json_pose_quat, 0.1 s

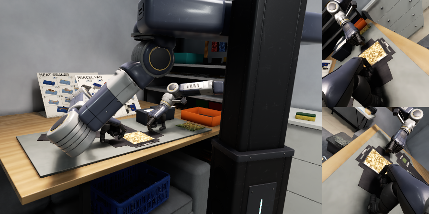R 463 77 19, -3 7 -100, -40 91 7, 25, tips 16 19 106, 16 75 108, 6 43 74, -10 40 66, -21 39 60. L 368 296 18, 3 -7 -100, -40 91 -7, 26, tips 17 -19 107, 16 -75 107, 6 -44 74, -10 -40 66, -21 -39 59. Base. Camera -548 382 363, 93 -30 -20, -30 -95 4
{"right": {"position": [0.463, 0.077, 0.019], "rotation": [0.009, 0.204, -0.978, -0.036], "gripper": 0.025, "thumb": [0.016, 0.019, 0.106], "index": [0.016, 0.075, 0.108], "middle": [0.006, 0.043, 0.074], "ring": [-0.010, 0.040, 0.066], "little": [-0.021, 0.039, 0.060]}, "left": {"position": [0.368, 0.296, 0.018], "rotation": [0.008, -0.204, 0.978, -0.035], "gripper": 0.026, "thumb": [0.017, -0.019, 0.107], "index": [0.016, -0.075, 0.107], "middle": [0.006, -0.044, 0.074], "ring": [-0.010, -0.040, 0.066], "little": [-0.021, -0.039, 0.059]}, "base": [0.000, 0.000, 0.000]}

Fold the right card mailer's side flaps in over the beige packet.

{"right": {"position": [0.463, 0.078, 0.009], "rotation": [0.009, 0.203, -0.978, -0.036]}, "left": {"position": [0.368, 0.295, 0.009], "rotation": [0.008, -0.204, 0.978, -0.036], "thumb": [0.016, -0.019, 0.107], "index": [0.016, -0.075, 0.108], "little": [-0.020, -0.039, 0.059]}}
